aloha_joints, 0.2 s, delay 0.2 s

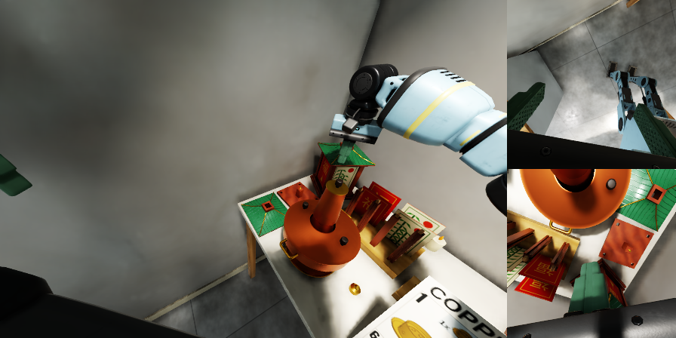R joints 115 17 -84 55 92 -101 -127, 615 -161 321, 0 1 -100, 26 97 1, 0. L joints 44 115 12 123 133 -108 37, 240 399 466, 0 0 -100, 0 -100 0, 110. Torso joints 476. Base. Camera 149 17 610, 77 16 -62, 20 -98 0
[0.764, 2.001, 0.211, 2.144, 2.314, -1.884, 0.638, 1.00, 2.010, 0.305, -1.465, 0.956, 1.601, -1.763, -2.219, 0.00, 0.476, 0.000, 0.000, 0.000]

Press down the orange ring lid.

[0.764, 2.000, 0.211, 2.144, 2.313, -1.884, 0.638, 1.00, 1.886, 0.336, -1.475, 1.026, 1.537, -1.659, -2.192, 0.00, 0.476, 0.000, 0.000, 0.000]
